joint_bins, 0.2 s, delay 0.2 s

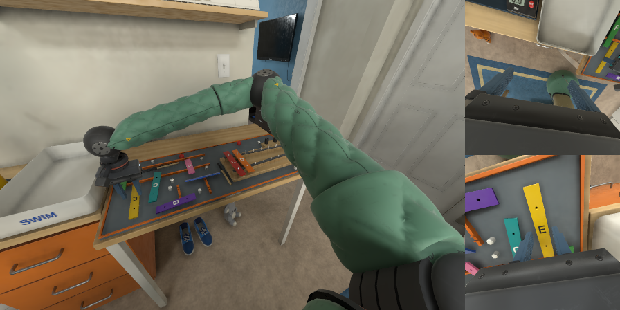R joints 104 15 -103 108 -80 77 90, 630 141 804, 0 0 -100, -1 100 0, 38. L joints 154 72 -131 114 114 -103 38, 590 485 1070, 0 0 -100, 0 -100 0, 110. Torso joints 449. Base. Head -24 34. Camera 141 -31 1227, 76 -34 -56, -40 -92 1

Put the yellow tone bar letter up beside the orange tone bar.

127 128 127 129 124 126 130 88 128 128 128 128 128 128 128 255 128 128 128 128 128 128
